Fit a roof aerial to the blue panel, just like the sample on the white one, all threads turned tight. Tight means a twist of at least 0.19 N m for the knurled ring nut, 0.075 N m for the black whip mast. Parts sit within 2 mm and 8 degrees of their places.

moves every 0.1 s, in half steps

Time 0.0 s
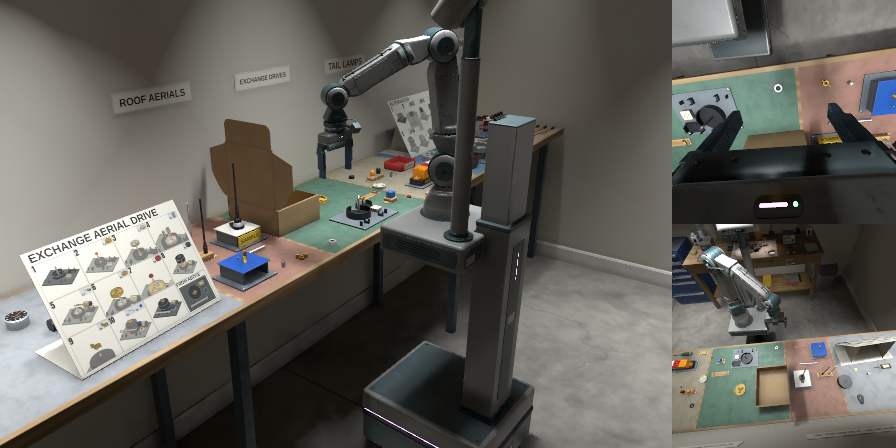C523 R499633681501600500434500425110e577541703

hold
B499500499
B497500495
B495500489
B492500482
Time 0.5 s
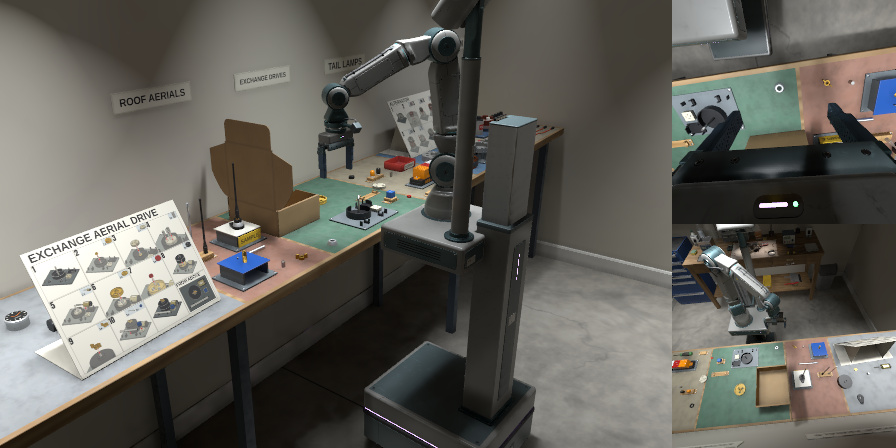C523 R500633682501600500433500426110e578541703

B489500476
B486500471
B484501466
R500500502 B482501461
B479501456
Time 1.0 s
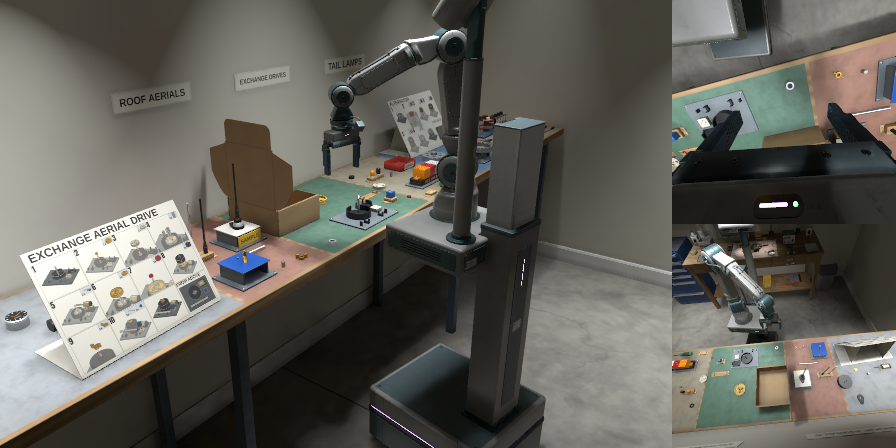C523 R504633688501600500426500433110e584541700

B476501452
B474501447
B472502442
B470502438
B468502434
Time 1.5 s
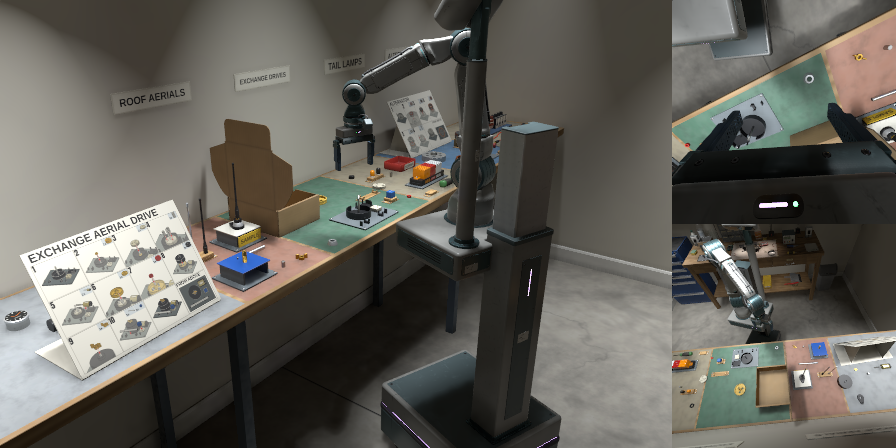C523 R514633697501600500414501449110e595541693

B466502432
B464502427
R500500502 B463503423
B462503420
B460503418
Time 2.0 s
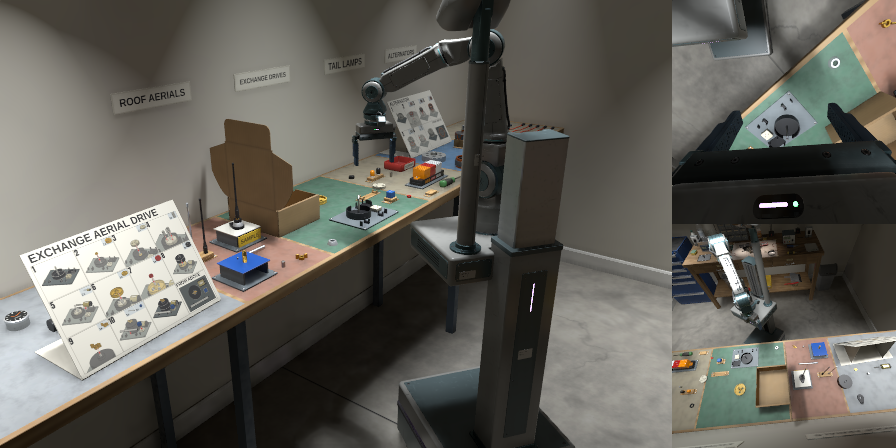C523 R532633707501600500403500476110e607541681

B459503418
B458504414
B457504412
B457504411
B456504412
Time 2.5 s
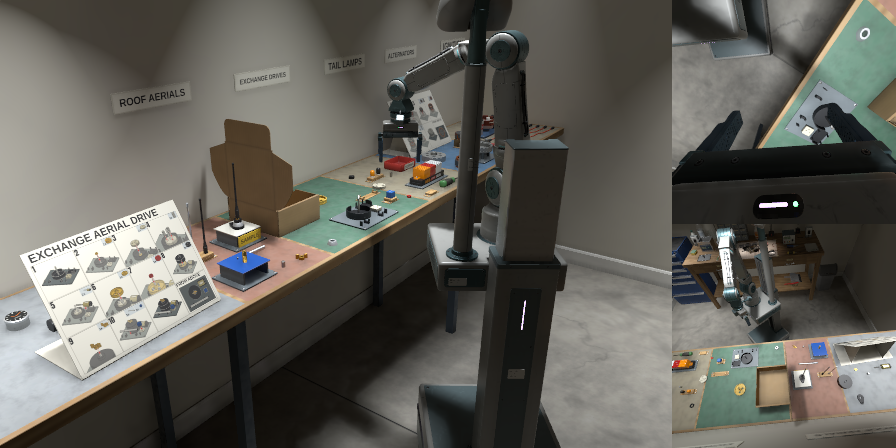C523 R553633711500600499400500508110e617541663

B456504411
B456504411
B456504410
B456504410
B457504412
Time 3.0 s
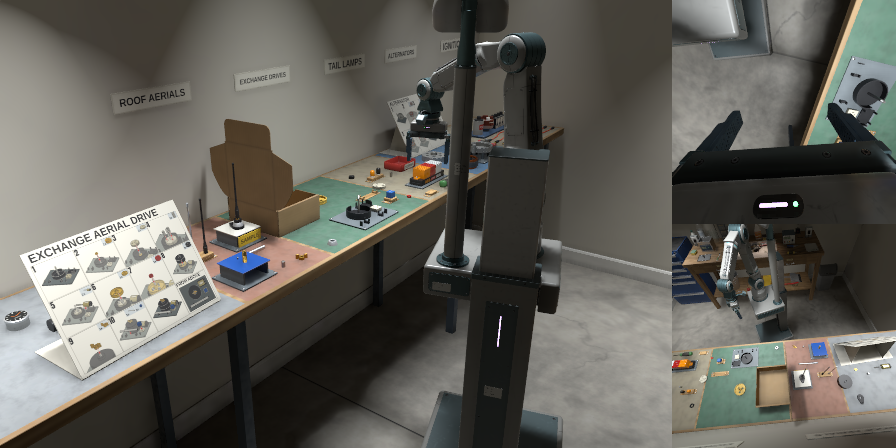C523 R576633707500600499408500540110e620541642

B458504413
B458504415
B459504417
B460504419
B462504422
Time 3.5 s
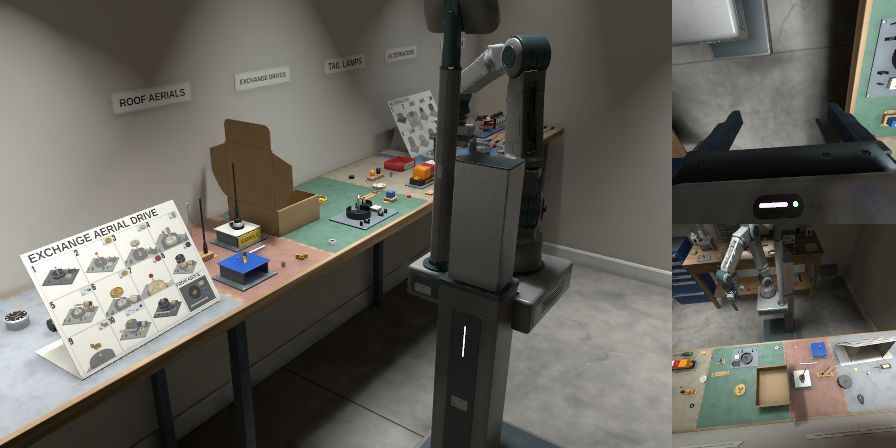C523 R595633698500600499425500566110e617541622

B463504425
B464504429
B466503432
B468503437
B470503442
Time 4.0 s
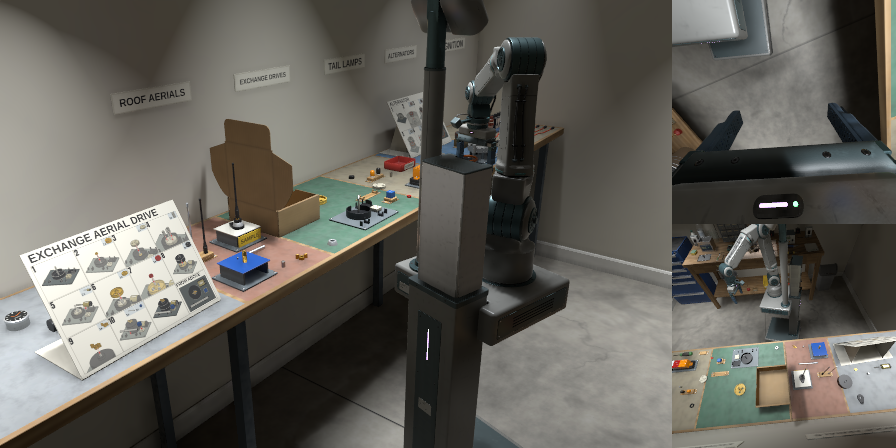C523 R608633686500600499444500583110e610541606

B472503445
R498500500 B474502451
B477502457
B479502462
B482502465
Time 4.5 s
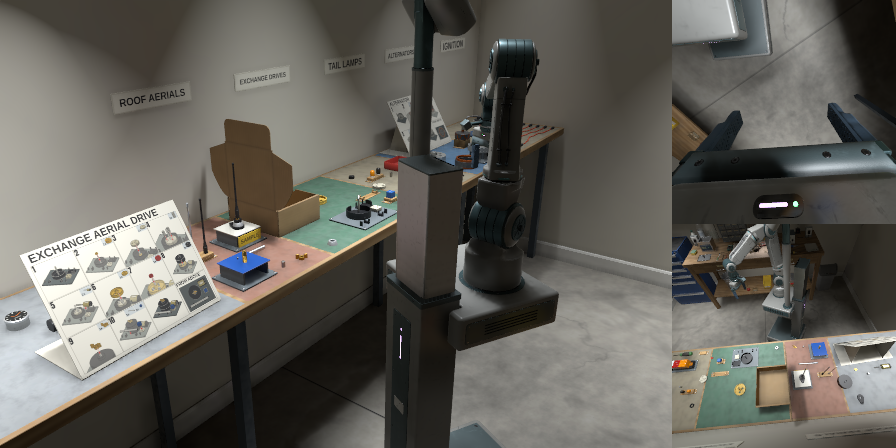C523 R615633676500600499460500592110e602541596

B484502470
B486501475
B489501480
B492501485
R498500500 B495501489
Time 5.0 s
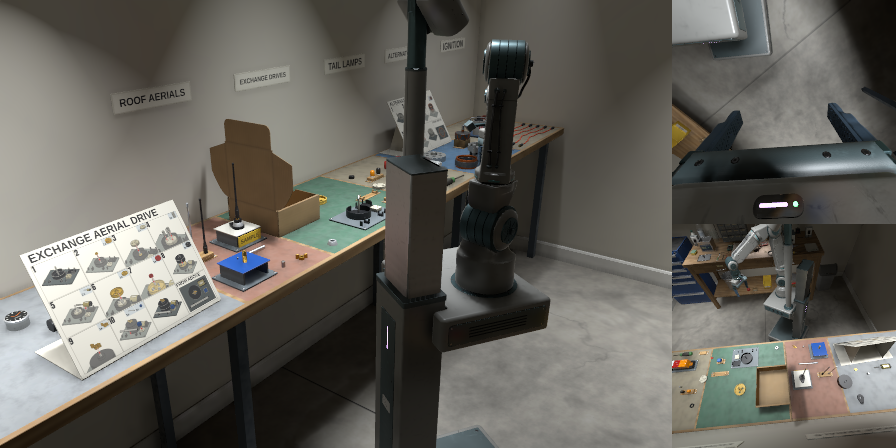C523 R617633671500600499467500594110e597541592

B497501493
B498501498
B495501505
B490501513
B483501525
